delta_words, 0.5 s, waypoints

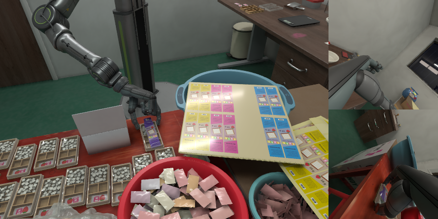R -95 584 644, 14 82 -56, 97 0 25, 38, tips 18 17 148, 17 92 149, 8 52 79, -11 48 71, -25 47 64. L 641 260 1379, -6 12 -99, -99 11 7, 114, tips 18 13 147, 25 -124 148, 5 -124 149, -15 -125 145, -33 -123 122. Camera 601, -4 63 78, 100 6 0

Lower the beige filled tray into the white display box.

R up 35 away 10 ccw 1 close 15t501517497i502483497m500501496r499501496l500501497 L right 0 tipaway 0
